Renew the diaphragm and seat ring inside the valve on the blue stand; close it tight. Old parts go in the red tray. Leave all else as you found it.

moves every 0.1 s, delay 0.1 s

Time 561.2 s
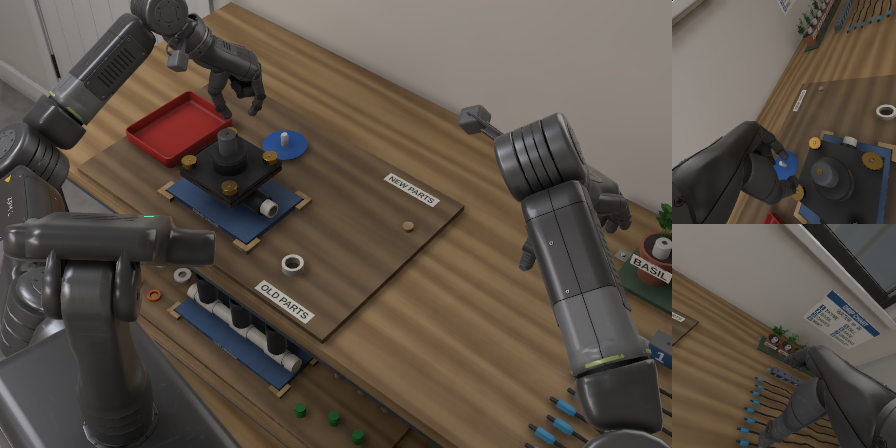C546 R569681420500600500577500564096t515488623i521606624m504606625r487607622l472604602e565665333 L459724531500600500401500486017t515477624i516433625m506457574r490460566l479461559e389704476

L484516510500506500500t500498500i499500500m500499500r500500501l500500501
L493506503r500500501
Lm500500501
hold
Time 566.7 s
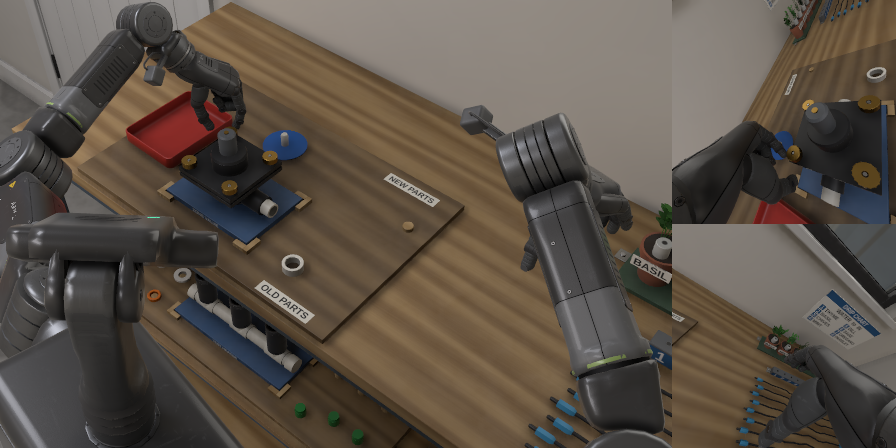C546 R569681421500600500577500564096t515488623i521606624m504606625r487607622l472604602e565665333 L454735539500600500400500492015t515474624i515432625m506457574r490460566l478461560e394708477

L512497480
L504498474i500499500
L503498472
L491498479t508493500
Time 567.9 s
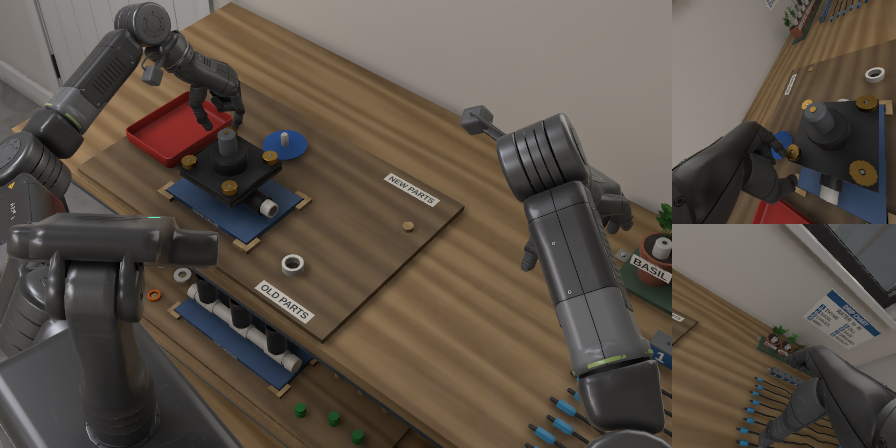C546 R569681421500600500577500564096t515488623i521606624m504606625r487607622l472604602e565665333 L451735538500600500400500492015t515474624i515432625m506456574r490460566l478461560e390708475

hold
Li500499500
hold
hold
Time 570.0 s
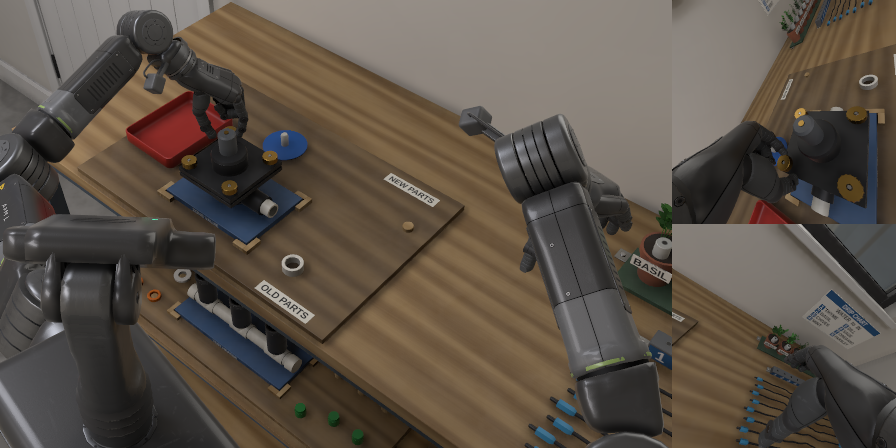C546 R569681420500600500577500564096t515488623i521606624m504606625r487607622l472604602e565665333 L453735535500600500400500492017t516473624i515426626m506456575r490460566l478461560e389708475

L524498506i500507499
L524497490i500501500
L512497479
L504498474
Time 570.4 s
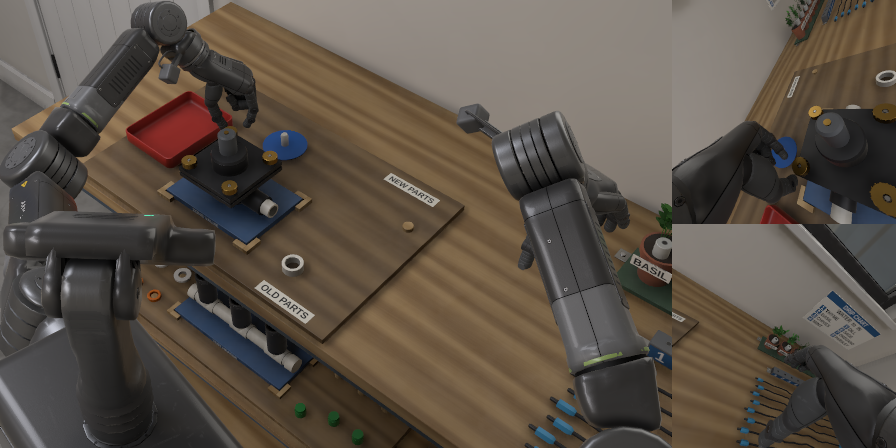C546 R569681420500600500577500564096t515488623i521606624m504606625r487607622l472604602e565665333 L459735537499600500400499492016t512475624i515433625m506456574r490460566l478461560e393709476

L503498473
L491498479t509493500
L476498489t507490499
L476498506t502497499
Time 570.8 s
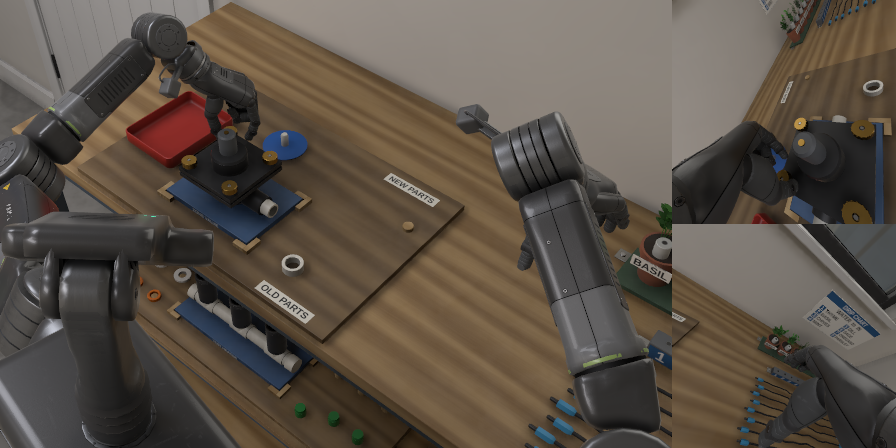C546 R569681420500600500577500564096t515488623i521606624m504606625r487607622l472604602e565665333 L457735529499600501400499492016t516475625i515432625m506456574r490460566l478461560e384707473

L488499518t499500500
L496499523
L495500525
L509500518i499507499
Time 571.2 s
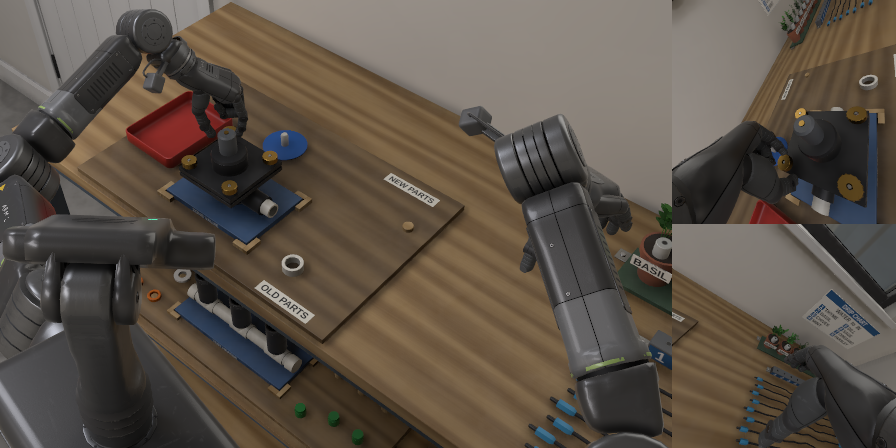C546 R569681420500600500577500564096t515488623i521606624m504606625r487607622l472604602e565665333 L453734533500600500400500492018t516474624i516426626m506456575r490460566l478461560e387708474

L525499507i500508499
L524497491i500502500
L511497479
L504498473i500499500
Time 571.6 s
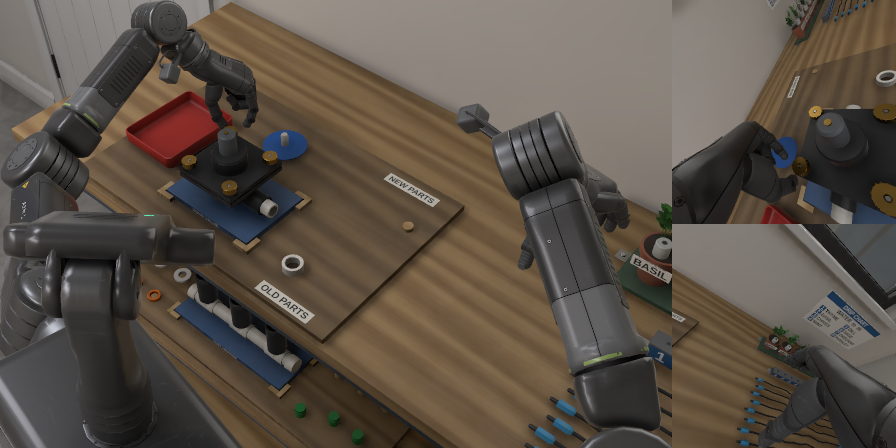C546 R569681420500600500577500564096t515488623i521606624m504606625r487607622l472604602e565665333 L459735537499600500400499492016t513475625i515433626m506456574r490460566l478461560e393710476

L504498473
L491498480t506493499
L475499491t503493499
L476498506t500498500
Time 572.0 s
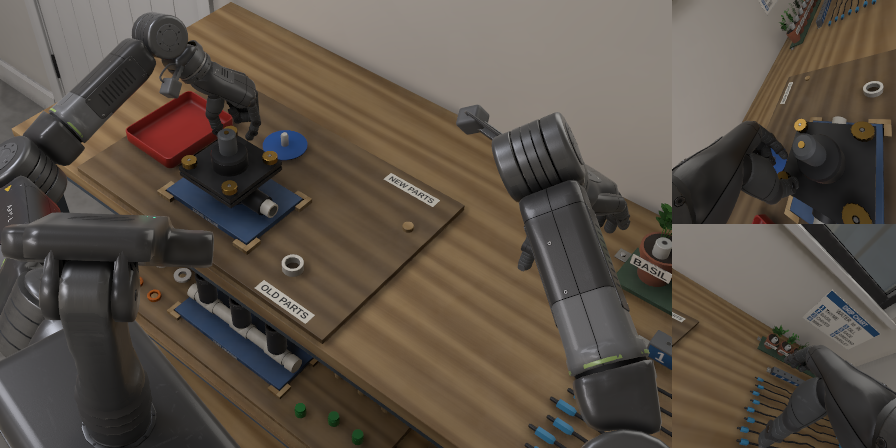C546 R569681420500600500577500564096t515488623i521606624m504606625r487607622l472604602e565665333 L457735529499600501400499492015t516475624i515433625m506456575r490460566l478461560e384707473

L488498517t499500500
L496499523
L495500524t499501500
L506500516i500507499
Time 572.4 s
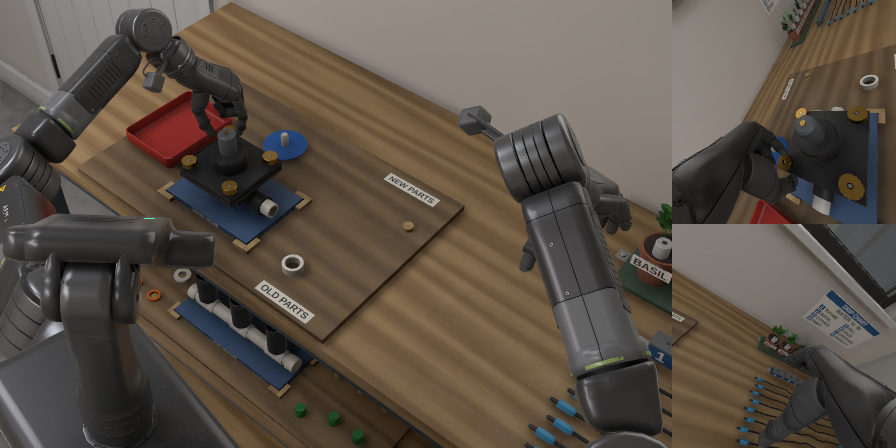C546 R569681420500600500577500564096t515488623i521606624m504606625r487607622l472604602e565665333 L453734535500600500400500492018t516474624i515427626m506456575r490460566l478461560e390709475

L519498505i501507499
L518498492i500502500
L506498485i500499500e488497496
L496498485e482496494
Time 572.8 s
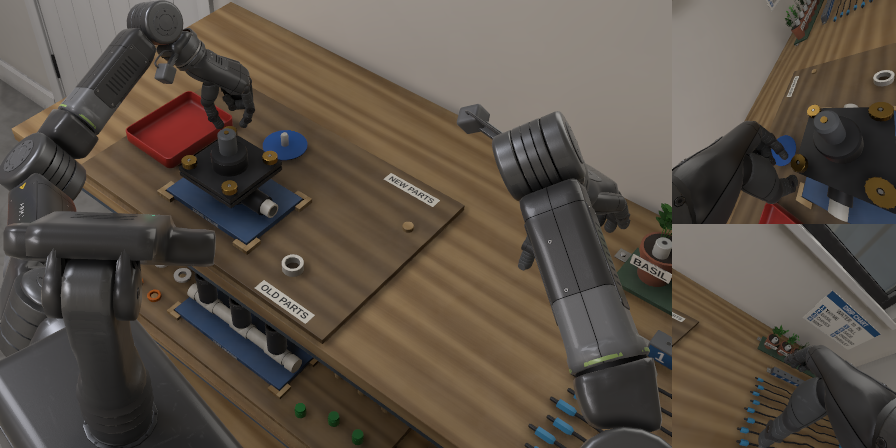C546 R569681420500600500577500564096t515488623i521606624m504606625r487607622l472604602e565665333 L457735537500600500400500492015t515474624i515433625m506456574r490460566l478461560e392709476

L495498490i500499500
L498499495
hold
hold
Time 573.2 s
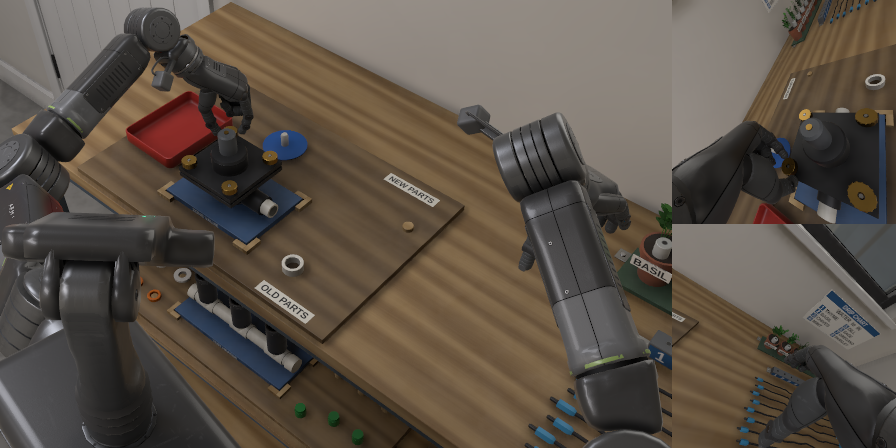C546 R569681420500600500577500564096t515488623i521606624m504606625r487607622l472604602e565665333 L456735534500600500400500492016t515475624i515432625m506456575r490460566l478461560e389709475

L500498498
hold
Lt500495500i500505500
hold
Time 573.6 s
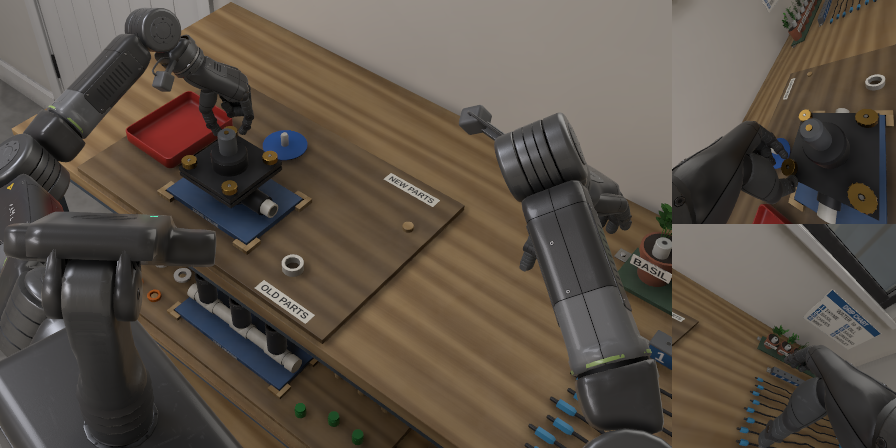C546 R569681420500600500577500564096t515488623i521606624m504606625r487607622l472604602e565665333 L456735534500600500400500492016t515474624i515432625m506456575r490460566l478461560e389709475

Lt500495500i500505500
Lt500498499i500503499
Lt501493498i501508498m500500498r500500498l501500498
Lt501487496i502513496m500500497r500500497l501500497
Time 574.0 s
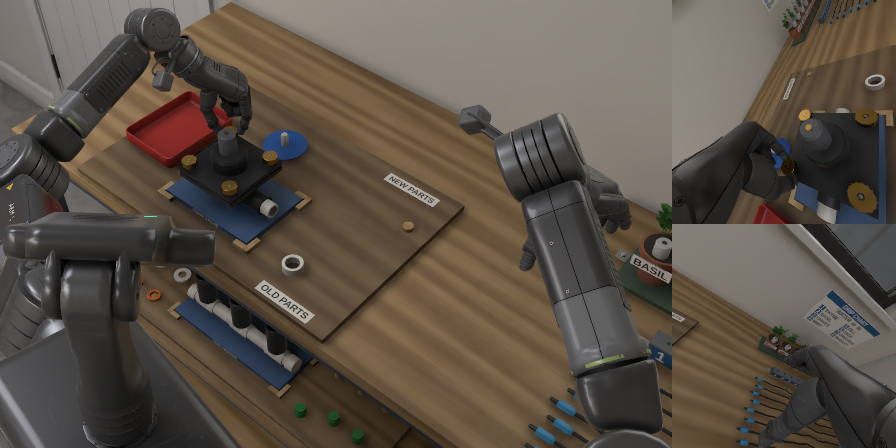C546 R569681420500600500577500564096t515488623i521606624m504606625r487607622l472604602e565665333 L456735534500600500400500492011t515471625i515435626m506456575r490460566l478461560e389709475

L500498499500496500500t501485496i502514496m500500497r500500497
L500498499500488500500m500500497r500500497l501500497
L499497498500481500500i502514496m500500497r500500497
L499497498501479500500m500500497r500500497l501500498
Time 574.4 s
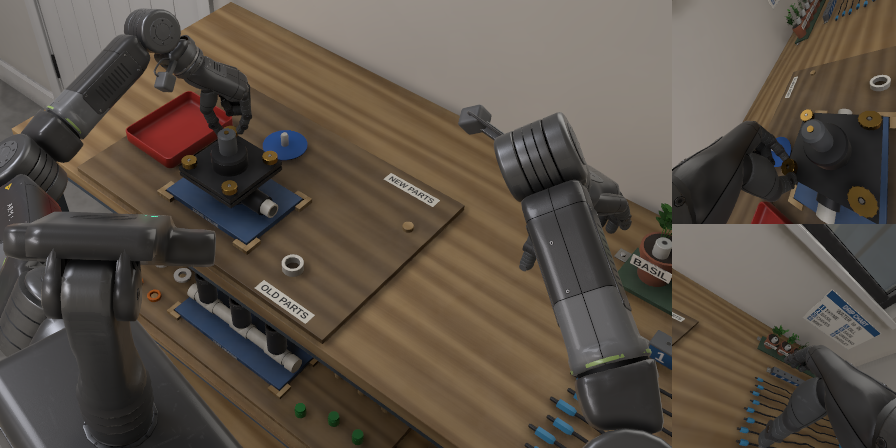C546 R569681420500600500577500564096t515488623i521606624m504606625r487607622l472604602e565665333 L456735534499600500402499482009t515470624i515437625m507456571r490460562l479461556e386708474

L500497498501479499500m500500497r500500497l500500498
L500497499500479499500
L500493499500484500500m500500497r500499497l500500498
L500486499500491500500
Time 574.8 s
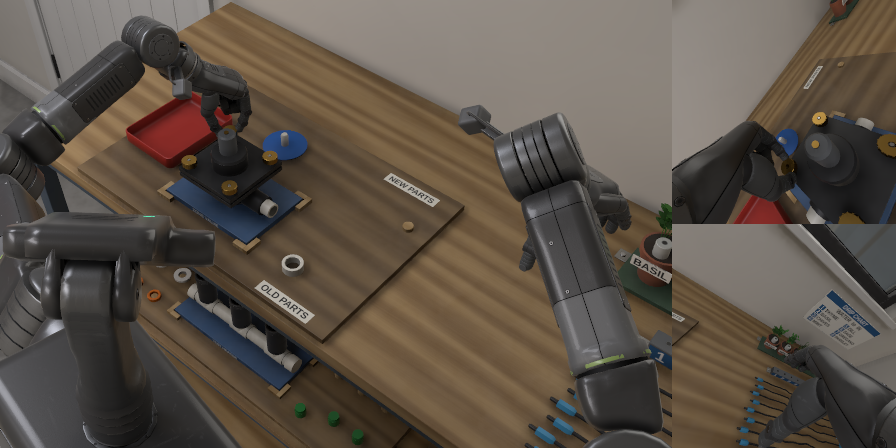C546 R569681420500600500577500564096t515488623i521606624m504606625r487607622l472604602e565665333 L456734534500600500409500458009t515470624i515437626m507456568r490460559l479461554e381705472

L495483498500499500500m500500497l500499498
L485485496500504500500
L470494494500509500500m500499498r500499499l500499499
L456506492500513500500
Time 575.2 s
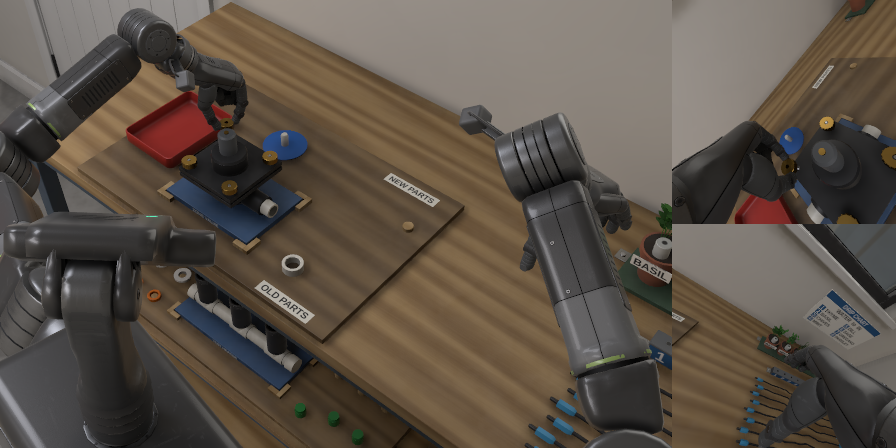C546 R569681420500600500577500564096t515488623i521606624m504606625r487607622l472604602e565665333 L453729533500600500411500454009t515470624i515437626m507456564r490459557l478460552e377701470

L448516491500515500500
L448522491500516500500i502514495m500500499r499499499l500499499e473460478
L451526491500515500500e482473483
L453531492500515500500e488483487
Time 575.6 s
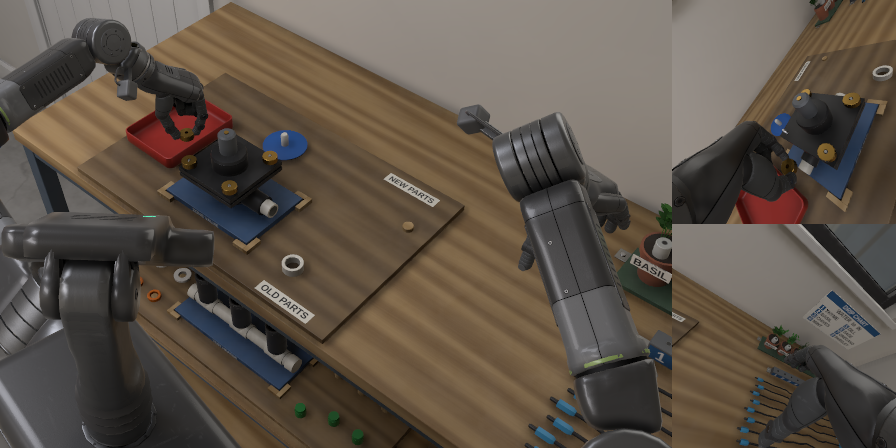C546 R569681420500600500577500564096t515488623i521606624m504606625r487607622l472604602e565665333 L435735530499600500405500470010t515470624i515437625m507455563r490458557l478459551e367689463

L460534493500514500500e494492493
L469537494500512500500e499502500
L482532496500508500500
L493524497500504500500
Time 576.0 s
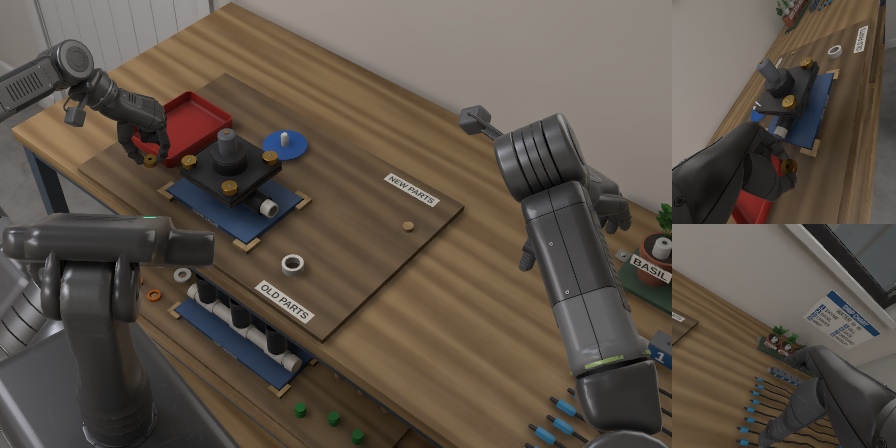C546 R569681420500600500577500564096t515488623i521606624m504606625r487607622l472604602e565665333 L418750528500600500401500490010t515470624i515437625m507455562r490458556l478459551e364685460

L499513498
L500505498
hold
hold
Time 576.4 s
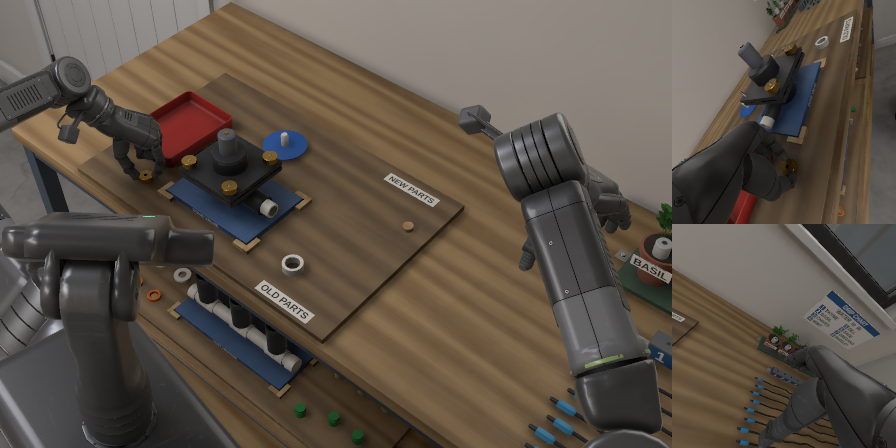C546 R569681420500600500577500564096t515488623i521606624m504606625r487607622l472604602e565665333 L417756527500600500400500492010t515470624i515437625m507455562r490458556l478459551e364686460

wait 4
L500498499
hold
hold
Lt500493498i501507498
L500498499500499500500t501500500i500501500
Lt500501500i500499500
Lt500501500i500499500
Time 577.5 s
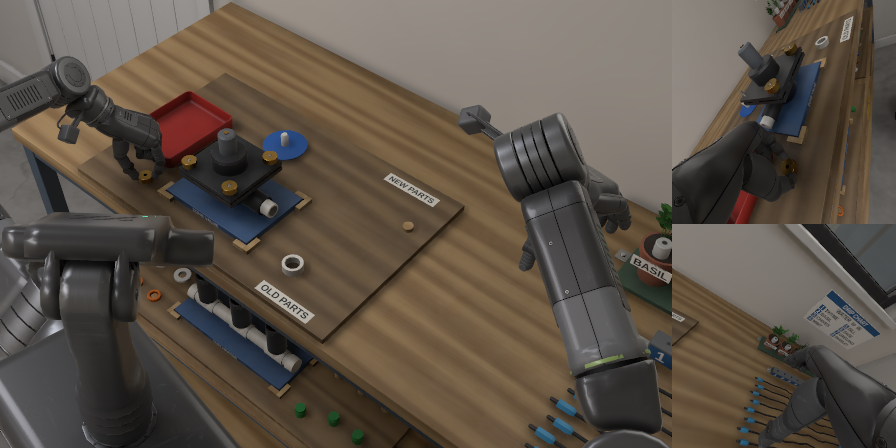C546 R569681420500600500577500564096t515488623i521606624m504606625r487607622l472604602e565665333 L417756528500600500400500491011t515471624i515436625m507455562r490458556l478459551e364686460

Lt500502500i500498500
L500498499t500503500i500498500
L500491499t500504500i500495500m500501504r500500503l500501503
L501481498m500501506r500501504
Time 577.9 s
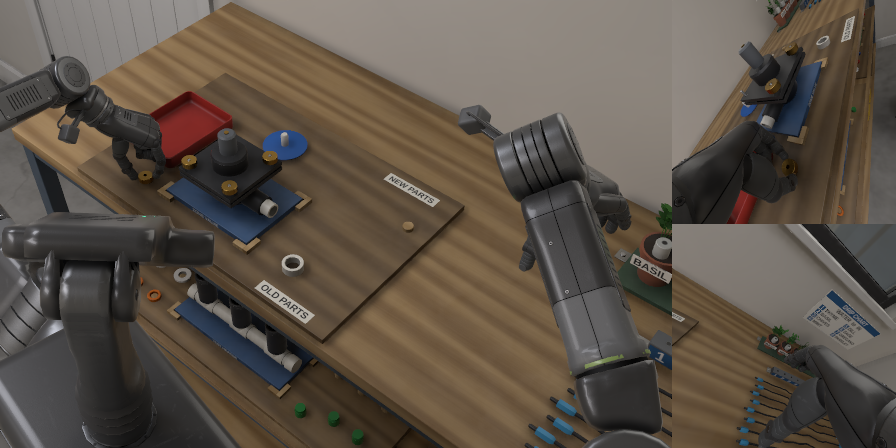C546 R569681420500600500577500564096t515488623i521606624m504606625r487607622l472604602e565665333 L417755528500600500400500491014t515474624i515434625m507455562r490458556l478459551e364686460

L505465496502500500500m500500507r500502507l501502506
L509454492504500500500m499500506l501501503
L519450485507500501500m500500502r500500504l500500503
L528454478509500501500m500500502r500500502l500500502
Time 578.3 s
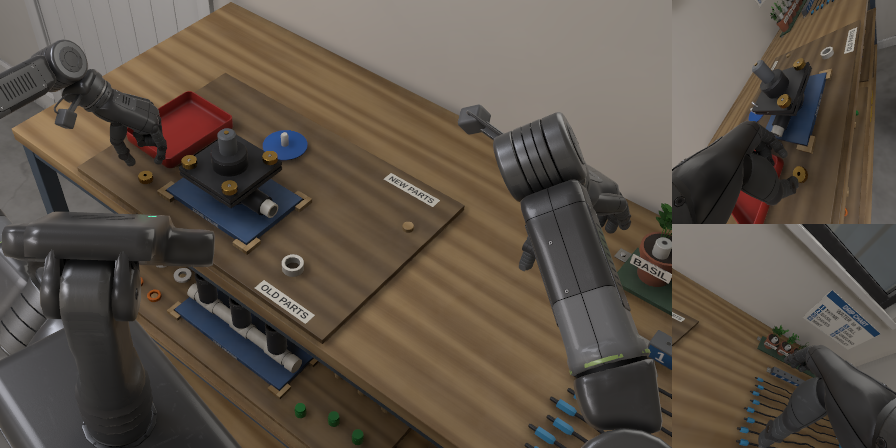C546 R569681420500600500577500564096t515488623i521606624m504606625r487607622l472604602e565665333 L419741526500600504400500491019t515476624i515430626m506456571r490460563l478461556e361680456

L537464472511500501500m500500502r500500502
L543473468511500500500r500500502l501500502
L546483466511501500500m500500502e501478491
L548489465511501501500m500500502l501500501
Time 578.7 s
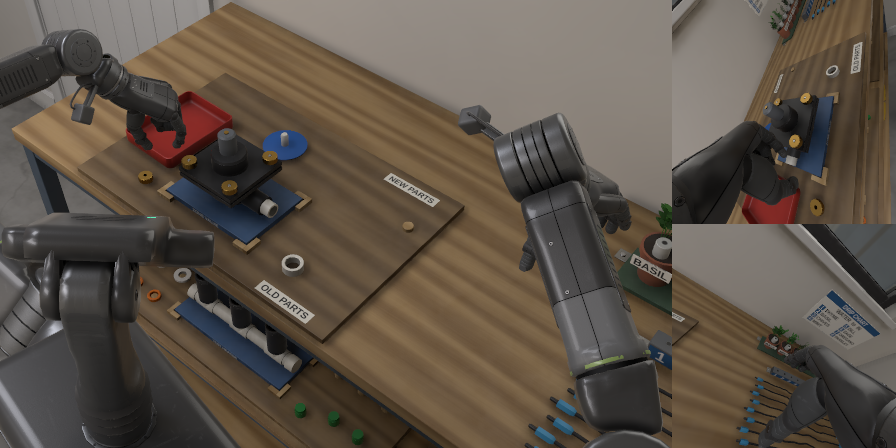C546 R569681420500600500577500564096t515488623i521606624m504606625r487607622l472604602e565665333 L434728516498598518400500491019t515477624i515430626m506456573r490460566l478461559e359671450

L548495465511500501500
L547498466511500500500
L540501470509500500500
L531502477507500500500e518479505
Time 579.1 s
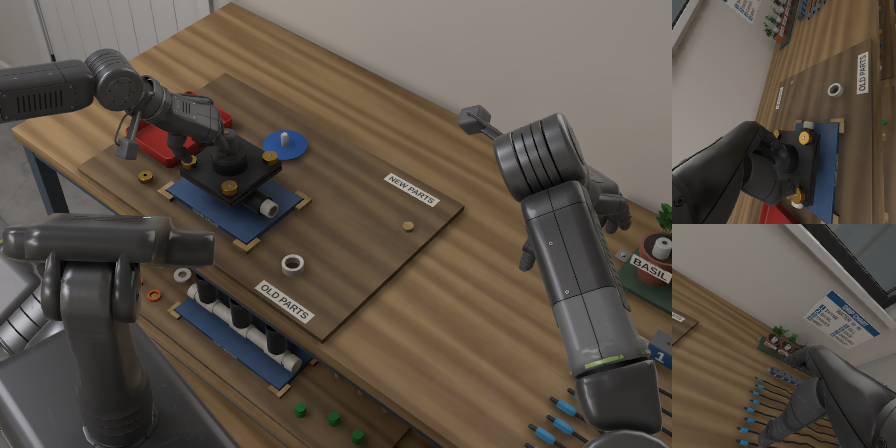C546 R569681420500600500577500564096t515488623i521606624m504606625r487607622l472604602e565665333 L450727505496595532400499491019t515477624i515430626m506457574r490460566l479461559e363664451

L517501487e512486503
L507500494e505494501
hold
hold
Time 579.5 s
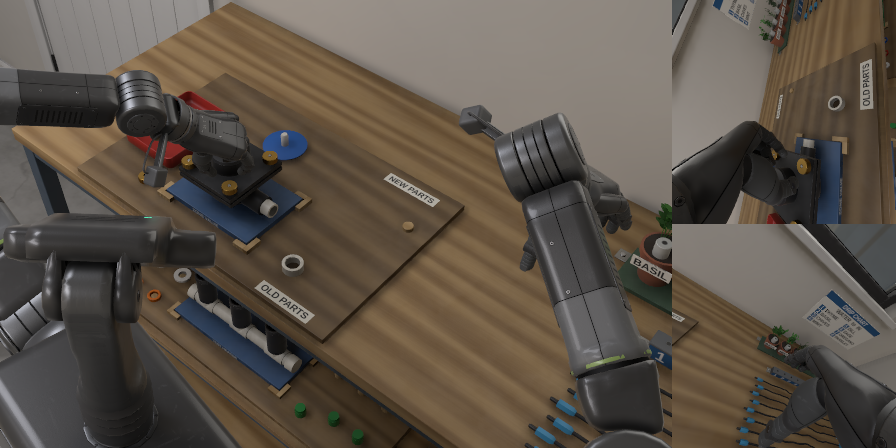C546 R569681420500600500577500564096t515488623i521606624m504606625r487607622l472604602e564665333 L459727499496593537400499491019t515477624i515430626m506457574r490460566l479461559e368657452

hold
L500508505t500497499i500504499
L500517510500501500500t501487497i502512497m500500498r500500498l500500499
L499521509t500496499i500504499m499500500r501500500l500501500
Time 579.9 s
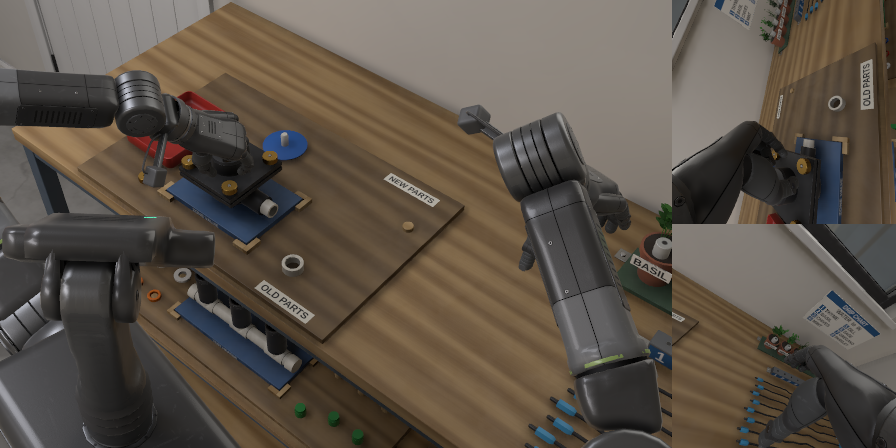C546 R569681420500600500577500564096t515488623i521606624m504606625r487607622l472604602e564665333 L459729500497593537400500491016t515475624i515432625m506457574r490460566l479461559e369660454

L501518504t501488497i502511497m500500498r500500498l500500499
L507509504t499506502i498495502m500500501r500500501l500500501
L513503504
L511500495t500507502i498492502
